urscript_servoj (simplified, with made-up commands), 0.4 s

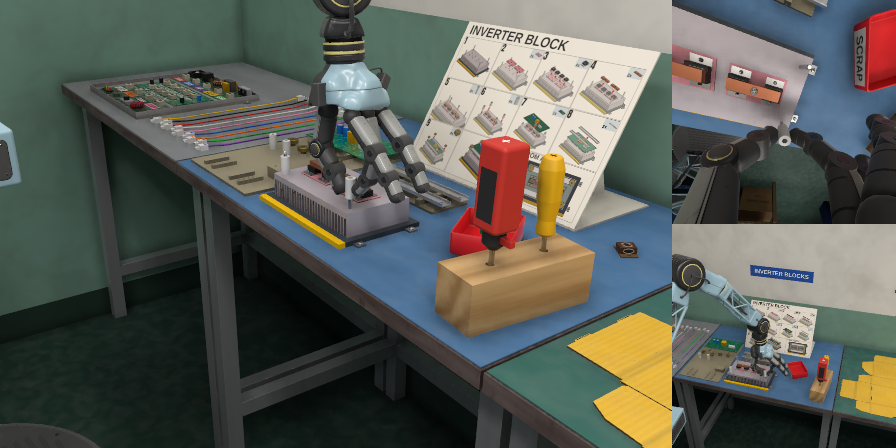R joints 25 32 -9 110 -3 37 51, 574 -358 87, -3 -11 -99, 16 -98 10, 12, tips 0 -19 176, 30 110 167, 0 16 178, -30 111 168. Torso joints 459. Base. Camera -87 -1140 457, 58 71 -40, 78 -63 0
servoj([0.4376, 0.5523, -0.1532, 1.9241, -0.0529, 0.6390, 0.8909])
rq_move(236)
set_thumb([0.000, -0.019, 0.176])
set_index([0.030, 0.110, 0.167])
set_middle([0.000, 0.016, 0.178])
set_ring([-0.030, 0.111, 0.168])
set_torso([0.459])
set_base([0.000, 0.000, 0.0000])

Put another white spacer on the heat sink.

servoj([0.4377, 0.5742, -0.1532, 1.9310, -0.0499, 0.6087, 0.8912])
rq_move(255)
set_thumb([0.000, -0.016, 0.175])
set_index([0.030, 0.111, 0.167])
set_middle([0.000, 0.011, 0.176])
set_ring([-0.030, 0.111, 0.167])
set_base([0.000, 0.000, 0.0005])
